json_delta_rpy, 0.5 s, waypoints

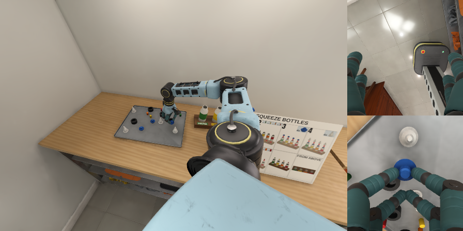R 429 -482 73, 0 -1 -100, 18 98 0, 15, tips 19 -16 131, 19 16 131, -19 6 131, -19 -5 131. L 455 342 264, 0 0 -100, 0 -100 0, 112, tips 19 66 131, 19 -66 131, -19 -66 131, -19 66 131. Base. Head -54 44. Camera 102 -67 624, 41 -58 -70, -81 -58 0

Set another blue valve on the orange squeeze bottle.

{"right": {"position": {"x": -150.6, "y": -86.3, "z": 101.8}, "rotation": {"roll": 0.4, "pitch": 0.3, "yaw": -11.5}, "grip": 0.00, "thumb": {"thumb_x": 0.0, "thumb_y": 9.6, "thumb_z": -3.8}, "index": {"index_x": 0.0, "index_y": -15.1, "index_z": -6.0}, "middle": {"middle_x": 0.0, "middle_y": -13.6, "middle_z": -6.4}, "ring": {"ring_x": 0.0, "ring_y": 13.9, "ring_z": -7.3}}, "left": {"position": {"x": -0.6, "y": -0.2, "z": 0.4}, "rotation": {"roll": 0.1, "pitch": -0.1, "yaw": 0.0}}, "base": {"forward": 0.1, "left": 0.0, "turn_left": 0.0}, "head": {"pan": 0.2, "tilt": 0.0}}
